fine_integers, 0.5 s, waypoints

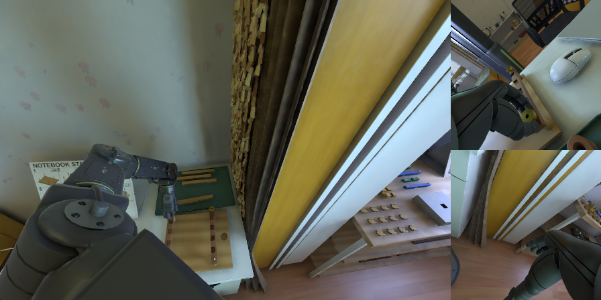R 223 -260 734, -9 -3 -100, 95 29 -10, 81, tips 13 -10 103, 18 89 104, 3 90 105, -11 90 102, -24 88 86. L 275 461 841, 1 -1 -100, 76 65 0, 17, tips 14 -24 105, 19 -54 105, 5 -54 105, -8 -34 48, -18 -34 43. Base. Head 35 45. Camera 119 49 1596, 58 41 -70, 58 -81 0
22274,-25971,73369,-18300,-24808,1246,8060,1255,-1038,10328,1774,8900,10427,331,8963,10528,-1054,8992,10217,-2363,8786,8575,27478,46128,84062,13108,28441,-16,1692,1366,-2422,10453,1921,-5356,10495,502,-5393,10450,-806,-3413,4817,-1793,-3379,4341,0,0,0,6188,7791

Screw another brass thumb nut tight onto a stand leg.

22268,-25975,73369,-18297,-24806,1225,8060,1252,-1034,10330,1776,8898,10428,330,8961,10529,-1056,8989,10218,-2364,8784,8576,27611,46052,84067,24565,19523,9,237,1297,-4134,9895,1852,-4749,10295,488,-4667,10168,-809,-3476,4751,-1781,-3437,4321,-8,-3,-2,6167,7785
